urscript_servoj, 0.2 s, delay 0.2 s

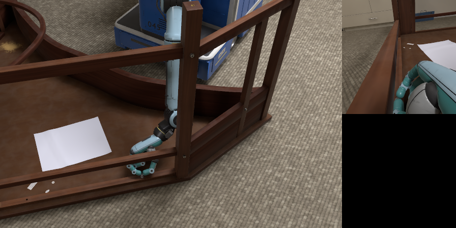R joints -33 107 21 27 75 -41 23, 971 312 47, 56 32 -77, 49 -87 -1, 0, tips 20 44 128, 23 65 130, 8 53 75, -12 50 67, -26 49 61. Camera 1666 823 1287, -60 -34 -72, -51 86 2
servoj([-0.5773, 1.8675, 0.3646, 0.4685, 1.3174, -0.7103, 0.3989])
rq_move(255)
set_thumb([0.020, 0.044, 0.128])
set_index([0.023, 0.065, 0.130])
set_middle([0.008, 0.053, 0.075])
set_ring([-0.012, 0.050, 0.067])
set_little([-0.026, 0.049, 0.061])

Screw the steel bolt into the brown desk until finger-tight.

servoj([-0.6026, 1.9394, 0.2587, 0.4575, 1.5011, -0.7660, 0.3091])
set_thumb([0.023, 0.059, 0.120])
set_index([0.025, 0.052, 0.121])
set_ring([-0.012, 0.051, 0.067])
set_little([-0.025, 0.049, 0.061])
